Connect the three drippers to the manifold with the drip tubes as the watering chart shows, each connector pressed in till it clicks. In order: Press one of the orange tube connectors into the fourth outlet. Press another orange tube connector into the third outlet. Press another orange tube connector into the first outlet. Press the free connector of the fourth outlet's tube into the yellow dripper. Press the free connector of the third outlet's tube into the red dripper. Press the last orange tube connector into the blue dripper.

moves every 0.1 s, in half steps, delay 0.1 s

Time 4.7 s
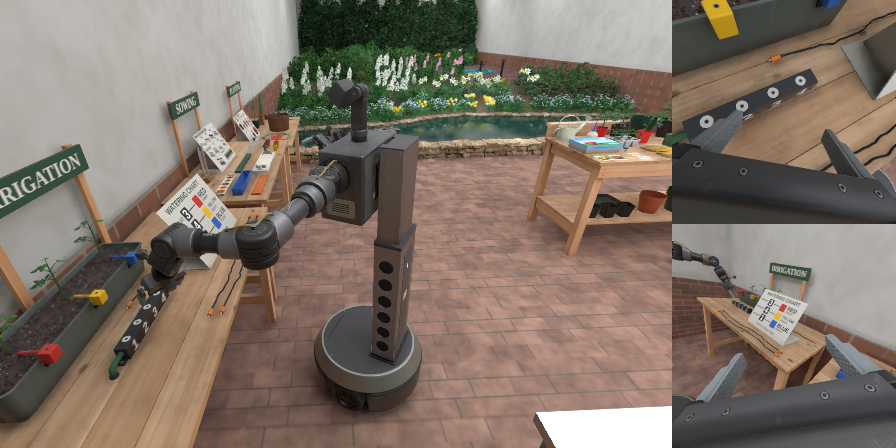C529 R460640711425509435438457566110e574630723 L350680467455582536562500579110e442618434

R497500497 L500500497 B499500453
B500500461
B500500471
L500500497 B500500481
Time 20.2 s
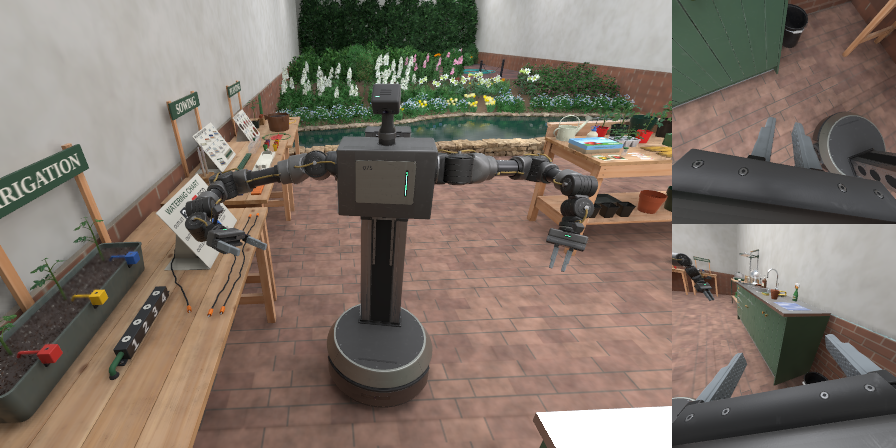C529 R432641461586510450457463418110e384631564 L680684485466582454420500559024e695627578

R473526489540514485500e499494499
R467532486549518482500e499492499
R461534486556522477500e499492499
R454538488561526474500e499496499
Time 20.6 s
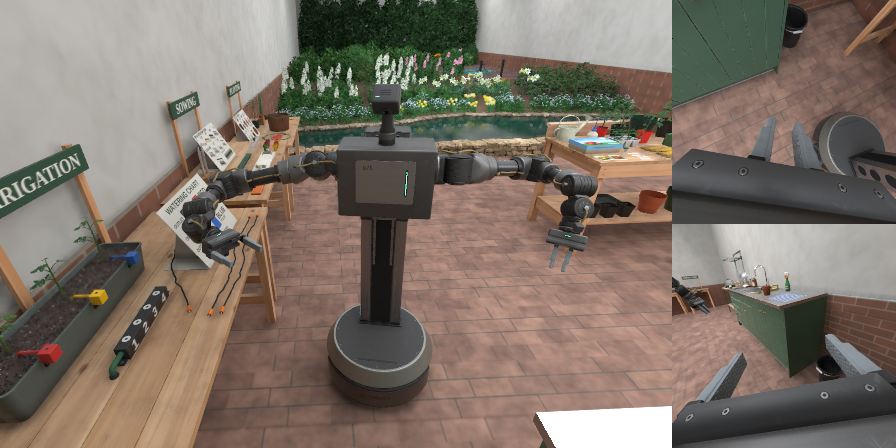C529 R427646459583516446446491416110e384630564 L680684485466582454420500559024e695627578

R450544490565528470500e500494500
R444546490568532467500e499494499
R440550494573538464500e497492500
R436552496576542461500e499494499
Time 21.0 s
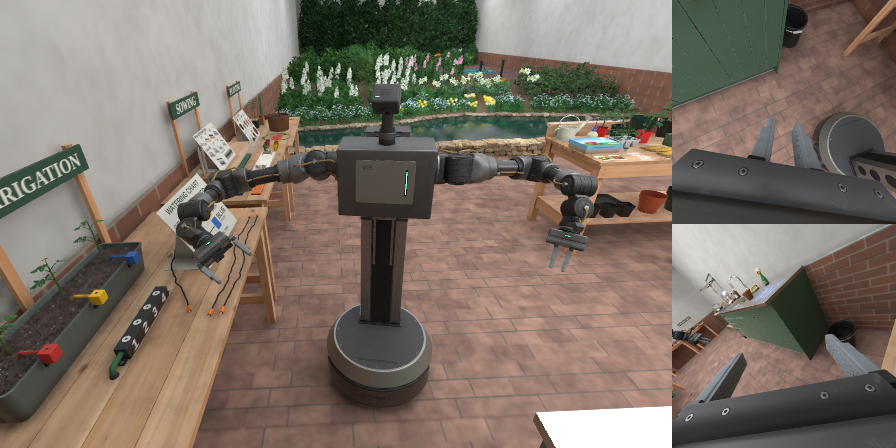C529 R417654456576525440435538434110e384629564 L680684485466582454420500559024e695627578

R434554502577546457500e499492501
R431556505577548457500e500490497
R431556510576552455500
R428552513574556454500
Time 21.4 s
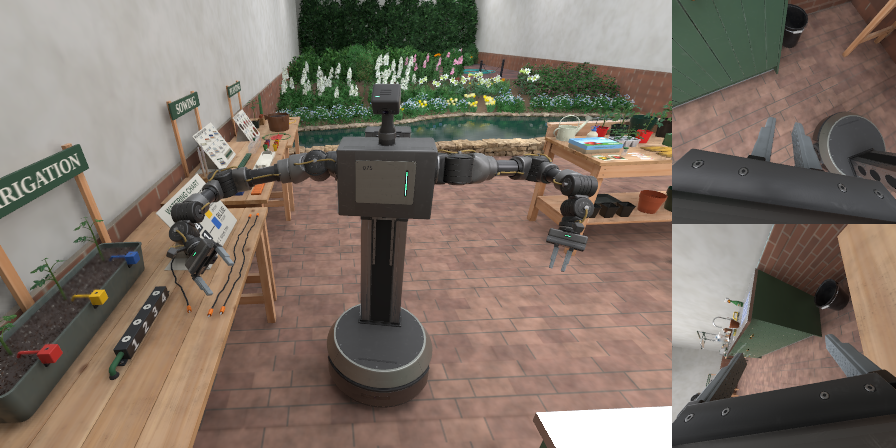C529 R404665457565538435441579487110e383628564 L680684485466582454420500559024e695627578

R427554521573560453500e499494501
R429550525570562453500e499490501
R431550529566562454500e499488501
R434546532562562456500e500492500
